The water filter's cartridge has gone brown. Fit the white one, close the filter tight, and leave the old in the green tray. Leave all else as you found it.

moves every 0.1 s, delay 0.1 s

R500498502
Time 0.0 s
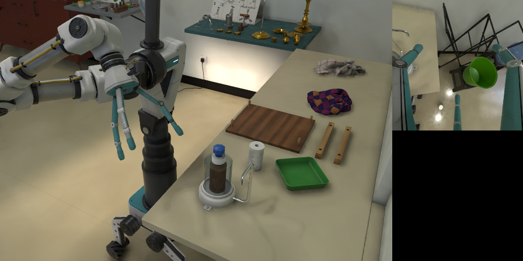C534 R470624418537573443413505451175t500404700i583548700m417548700e363610457

R503499504501500501500t500506500i495497500m505497500
R507500507502501501500t500512500i490494500m510494500
R518503513506502503500t500512500i490494500m510494500
R528505520509503505500t500511500i491495500m509495500
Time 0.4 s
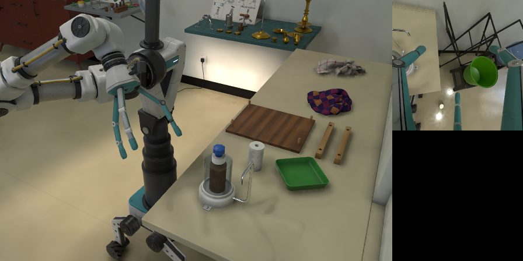C534 R471625419536575444413506452157t500415700i574542700m426542700e366608453

R530506521510503506500t500511500i490495500m510495500
R524505516508502504500t500511500i490495500m510495500
R514502511505502502500t500511500i491495500m509495500e541517464
R508500509504502501500t500511500i491494500m509494500e528514477
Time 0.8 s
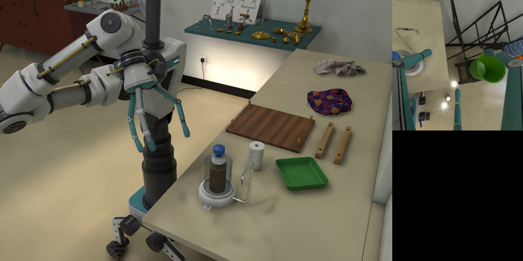C534 R479628425530582451411506455130t500429700i562536700m438536700e385611434

R507500508503502501500t500511500i491494500m509494500e517504488
R508500507503502502500t500511500i490494500m510494500e504489499
R509498509502501502500t500511500i490494500m510494500e499480504
R510497509502501502500t500511500i490494500m510494500e500480503
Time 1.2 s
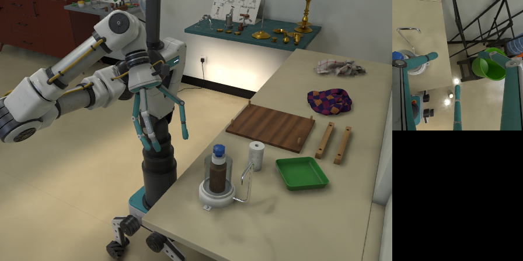C534 R480628427528584454410506456102t500444700i550529700m450529700e387607432

R511499508503500501500t500511500i490494500m510494500e504488501
R510501506503500501500t500512500i490494500m510494500e502490502
R508500507503500501500t500512500i490494500m510494500e500489503
R508500508503501501500t500504500i496498500m504498500e501489502
